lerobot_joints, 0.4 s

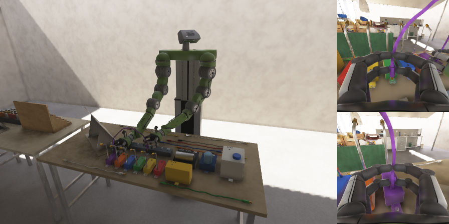R joints 12 17 27 19 2 28 74, 756 -358 75, 96 -27 -5, -27 -96 1, 0, tips 18 -7 129, 18 8 130, -18 11 129, -18 -12 129. L joints -35 14 23 38 52 26 29, 695 -128 113, 96 -27 -5, -27 -96 1, 0, tips 19 7 129, 18 -8 131, -18 -13 130, -18 12 129. Torso joints 728. Base. Camera 1739 386 827, -88 -29 -38, -30 95 -3
{"right_j1.pos": 12.1, "right_j2.pos": 16.5, "right_j3.pos": 27.3, "right_j4.pos": 19.1, "right_j5.pos": 1.7, "right_j6.pos": 28.4, "right_j7.pos": 74.5, "right_grip.pos": 0, "right_thumb_x.pos": 18.4, "right_thumb_y.pos": -7.0, "right_thumb_z.pos": 128.9, "right_index_x.pos": 18.4, "right_index_y.pos": 7.8, "right_index_z.pos": 129.6, "right_middle_x.pos": -18.4, "right_middle_y.pos": 11.4, "right_middle_z.pos": 128.9, "right_ring_x.pos": -18.4, "right_ring_y.pos": -12.4, "right_ring_z.pos": 129.1, "left_j1.pos": -34.5, "left_j2.pos": 13.7, "left_j3.pos": 23.4, "left_j4.pos": 37.9, "left_j5.pos": 51.7, "left_j6.pos": 25.6, "left_j7.pos": 28.9, "left_grip.pos": 0, "left_thumb_x.pos": 18.6, "left_thumb_y.pos": 6.9, "left_thumb_z.pos": 129.5, "left_index_x.pos": 18.4, "left_index_y.pos": -7.7, "left_index_z.pos": 131.2, "left_middle_x.pos": -18.4, "left_middle_y.pos": -12.9, "left_middle_z.pos": 129.6, "left_ring_x.pos": -18.4, "left_ring_y.pos": 11.5, "left_ring_z.pos": 129.4, "t1.pos": 728.0, "forward.pos": 0.0, "left.pos": 0.0, "turn_left.pos": 0.0}

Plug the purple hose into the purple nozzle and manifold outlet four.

{"right_j1.pos": 12.4, "right_j2.pos": 20.9, "right_j3.pos": 20.4, "right_j4.pos": 17.5, "right_j5.pos": -2.0, "right_j6.pos": 32.5, "right_j7.pos": 77.0, "right_grip.pos": 0, "right_thumb_x.pos": 18.4, "right_thumb_y.pos": 9.5, "right_thumb_z.pos": 116.2, "right_index_x.pos": 18.4, "right_index_y.pos": -19.5, "right_index_z.pos": 107.3, "right_middle_x.pos": -18.4, "right_middle_y.pos": -14.5, "right_middle_z.pos": 109.7, "right_ring_x.pos": -18.4, "right_ring_y.pos": 13.5, "right_ring_z.pos": 109.5, "left_j1.pos": -34.4, "left_j2.pos": 14.6, "left_j3.pos": 22.8, "left_j4.pos": 37.4, "left_j5.pos": 51.4, "left_j6.pos": 25.5, "left_j7.pos": 29.3, "left_grip.pos": 0, "left_thumb_x.pos": 18.4, "left_thumb_y.pos": -10.1, "left_thumb_z.pos": 115.3, "left_index_x.pos": 18.4, "left_index_y.pos": 20.3, "left_index_z.pos": 107.9, "left_middle_x.pos": -18.4, "left_middle_y.pos": 14.2, "left_middle_z.pos": 109.6, "left_ring_x.pos": -18.4, "left_ring_y.pos": -13.9, "left_ring_z.pos": 109.8, "t1.pos": 727.0, "forward.pos": 0.0, "left.pos": 0.0, "turn_left.pos": 0.0}
